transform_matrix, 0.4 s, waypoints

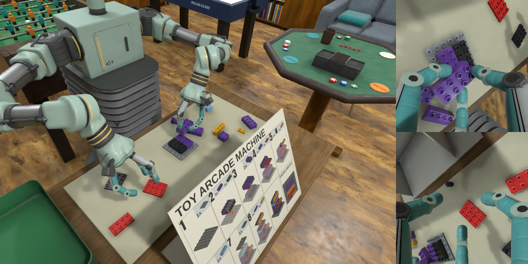R 623 -299 115, 53 23 -82, -74 -33 -58, 63, tips 0 -39 147, 34 20 147, -34 20 147. L 530 -46 90, 8 -53 -84, 13 -83 54, 34, tips 0 25 147, 22 -12 147, -22 -12 147. Base. Camera 957 -500 656, -45 56 -69, 75 66 5
right matrix: 0.408 -0.744 0.530 0.623 -0.913 -0.333 0.235 -0.299 0.002 -0.579 -0.815 0.115; gripper: 0.063; thumb: 0.000 -0.039 0.147; index: 0.034 0.020 0.147; middle: -0.034 0.020 0.147
left matrix: 0.989 0.127 0.082 0.530 0.151 -0.832 -0.534 -0.046 0.000 0.540 -0.842 0.090; gripper: 0.034; thumb: 0.000 0.025 0.147; index: 0.022 -0.012 0.147; middle: -0.022 -0.012 0.147
base: 0.000 0.000 0.000

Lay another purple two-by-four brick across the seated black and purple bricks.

right matrix: 0.409 -0.743 0.530 0.623 -0.913 -0.335 0.234 -0.300 0.004 -0.579 -0.815 0.115; thumb: 0.000 -0.040 0.147; index: 0.035 0.020 0.147
left matrix: 1.000 0.011 0.011 0.525 0.015 -0.839 -0.544 -0.086 0.003 0.544 -0.839 0.082; gripper: 0.020; thumb: 0.000 0.025 0.146; index: 0.017 -0.011 0.145; middle: -0.018 -0.012 0.145
